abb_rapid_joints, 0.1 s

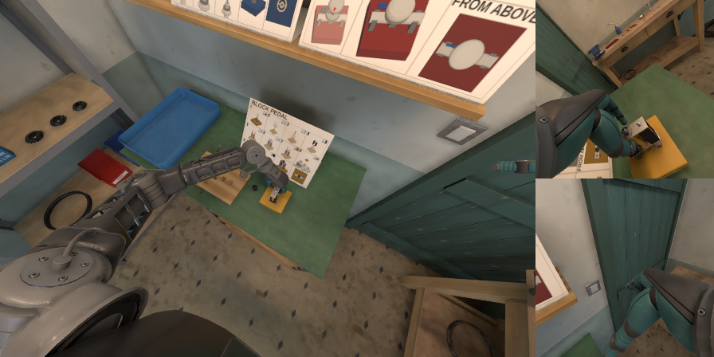R joints 113 61 -84 121 -115 98 -55, 539 -258 612, 49 29 -82, 50 -87 0, 96, tips 15 -12 123, 21 106 124, 4 106 125, -13 107 122. L joints 32 40 -48 90 81 -64 -60, 492 150 130, 2 -2 -100, -6 100 -2, 20, tips 15 -22 124, 15 -72 126, 6 -44 73, -10 -40 66. Torso joints 523. Base. Head 31 64. Camera 213 32 846, 38 22 -90, 51 -86 0
T_ROB_R: MoveAbsJ [113.3,60.9,-83.7,120.6,-115.4,98.3,-55.5], vmax, fine, tool0;
T_ROB_R: g_MoveTo 96.0;
T_ROB_R: Set_thumb [14.9,-12.0,123.1];
T_ROB_R: Set_index [21.1,105.7,124.2];
T_ROB_R: Set_middle [3.9,106.3,125.3];
T_ROB_R: Set_ring [-12.5,106.7,121.6];
T_ROB_L: MoveAbsJ [32.0,40.0,-48.2,89.8,81.2,-64.3,-60.5], vmax, fine, tool0;
T_ROB_L: g_MoveTo 20.3;
T_ROB_L: Set_thumb [15.2,-22.4,124.4];
T_ROB_L: Set_index [15.2,-71.8,125.5];
T_ROB_L: Set_middle [6.0,-43.5,73.4];
T_ROB_L: Set_ring [-9.8,-40.0,65.6];
Set_torso [522.5];
Set_base [0.0,0.0,0.0];
Set_head [30.5,63.9];

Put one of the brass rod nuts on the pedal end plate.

T_ROB_L: MoveAbsJ [32.3,40.4,-48.0,90.8,81.3,-64.9,-59.6], vmax, fine, tool0;
T_ROB_L: g_MoveTo 19.9;
T_ROB_L: Set_thumb [15.1,-22.6,124.4];
T_ROB_L: Set_index [14.7,-71.9,125.3];
T_ROB_L: Set_middle [6.0,-43.4,74.0];
T_ROB_L: Set_ring [-9.8,-40.0,65.7];
